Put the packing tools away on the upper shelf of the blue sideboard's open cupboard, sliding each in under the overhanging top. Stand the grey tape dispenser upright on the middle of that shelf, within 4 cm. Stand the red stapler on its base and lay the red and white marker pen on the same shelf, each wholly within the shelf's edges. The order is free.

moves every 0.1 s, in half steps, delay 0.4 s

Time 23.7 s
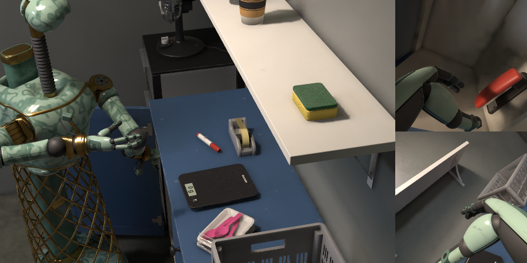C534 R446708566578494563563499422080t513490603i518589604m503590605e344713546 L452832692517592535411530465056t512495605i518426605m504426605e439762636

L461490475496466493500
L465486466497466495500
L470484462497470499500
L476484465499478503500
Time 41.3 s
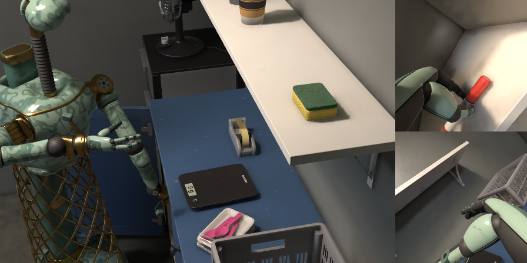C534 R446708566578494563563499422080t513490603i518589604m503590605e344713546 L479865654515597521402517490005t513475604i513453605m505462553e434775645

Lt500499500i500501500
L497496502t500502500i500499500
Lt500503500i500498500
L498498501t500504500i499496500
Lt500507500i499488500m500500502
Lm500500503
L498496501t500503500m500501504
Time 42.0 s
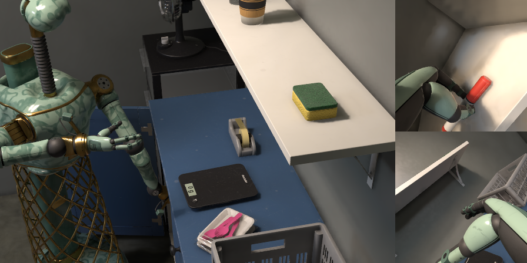C534 R446708566578494563563499422080t513490603i518589604m503590605e344713546 L479864654515597521402517490008t512477604i513451606m505462553e434774645

L498486497m500501506
L496474493502500499500m500501506
L492458503500498496500
L488444519495494491500
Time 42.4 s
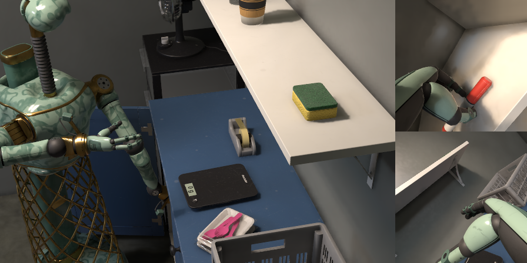C534 R446708566578494563563499422080t513490603i518589604m503590605e344713546 L479864654515597521402517490019t512483604i512441606m505462555e434774644

L479454546488488489500m500500501e516470481
L469474571483480487500
L457478583483474487500
L449472585487470487500
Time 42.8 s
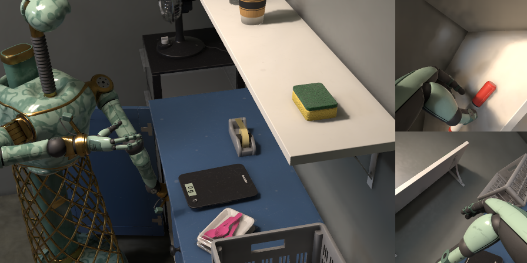C534 R446708566578494563563499422080t513490603i518589604m503590605e344713546 L478858654517597520403519489020t512483604i512439606m505464561e435767636

L444472577494466487500
L442476566501464490500
L442480555506464491500
L445482544509464495500
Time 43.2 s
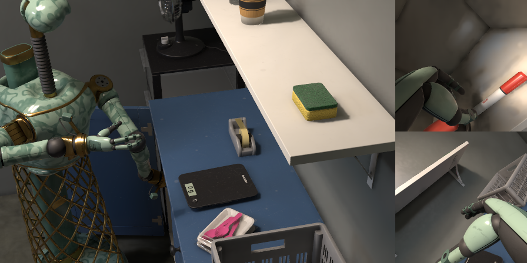C534 R446708566578494563563499422080t513490603i518589604m503590605e344713546 L471851668523596512408526471020t512483604i512439606m505464562e438766638

L446482534511464498500
L446480527510464501500
L445476518511466503500
L444472509512466504500
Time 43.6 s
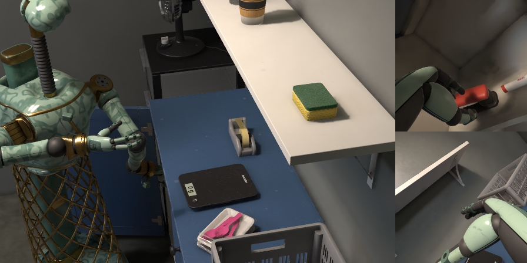C534 R446708566578494563563499422080t513490603i518589604m503590605e344713546 L458845682527594520421533449020t512483604i512439606m505464562e437766638

L441466499514466508500
L436462492515468509500
L442464489514474510500
L453468489511480510500
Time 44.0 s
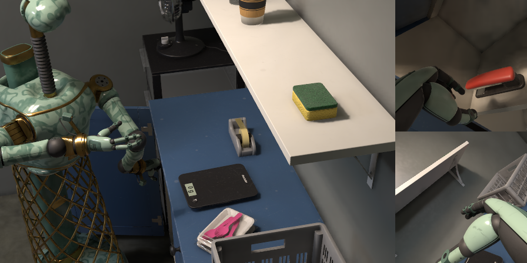C534 R446708566578494563563499422080t513490603i518589604m503590605e344713546 L446840687519592533436538433020t512483604i512439606m505464562e439763636

L474482495508490505500
L491496501
hold
L501500502
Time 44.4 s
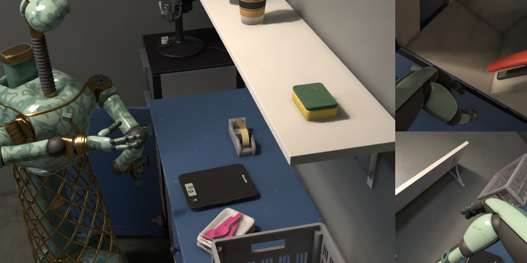C534 R446708566578494563563499422080t513490603i518589604m503590605e344713546 L433832685504589545449541424020t512483604i512439606m505464562e440757633

hold
Lt500502501i501496501m500500504
Lt500511501i502488501m499498517
Lt500520501i501479500m498481536
Lt501522499i505477498m498453538
